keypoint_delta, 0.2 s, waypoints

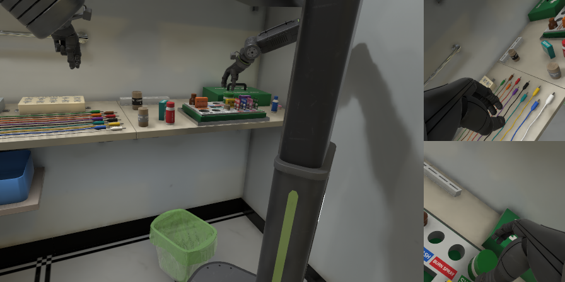R 87 192 1221, -13 99 -5, -44 -1 90, 62, tips 13 2 105, 20 77 106, 6 77 106, -8 34 51, -18 33 47. L -383 94 796, 0 100 0, 22 0 -98, 9, tips 13 -28 104, 20 -50 105, 5 -50 105, -8 -34 55, -18 -33 50. Base. Camera 1107, 2 35 94, 100 -7 0

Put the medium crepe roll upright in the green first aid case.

R481494474474495487467491493t500500500i500500500m500500499r500500502l500500501 L500500500501500496499500504t500500500i500500500m499499500l500500500
